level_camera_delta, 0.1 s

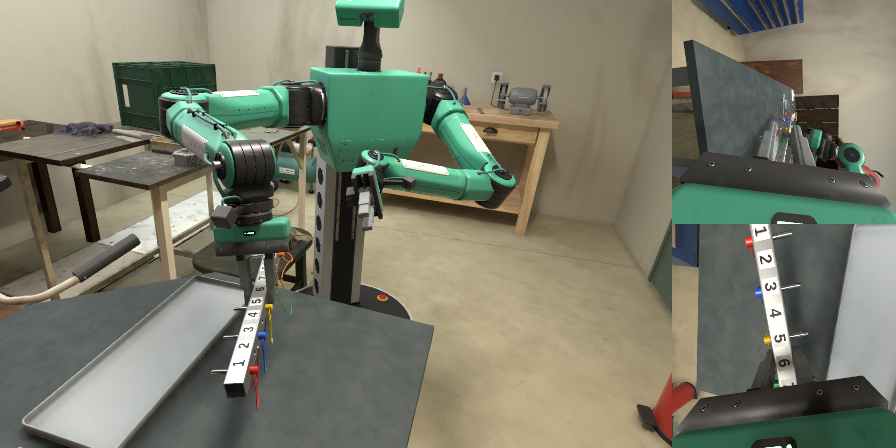R -102 377 567, 12 97 -23, -99 12 1, 25. L 75 321 770, -10 21 -97, -29 -94 -17, 22. Camera 501, 2 40 92, 100 -5 0

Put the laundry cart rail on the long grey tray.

R449512505499514506475 L500500500
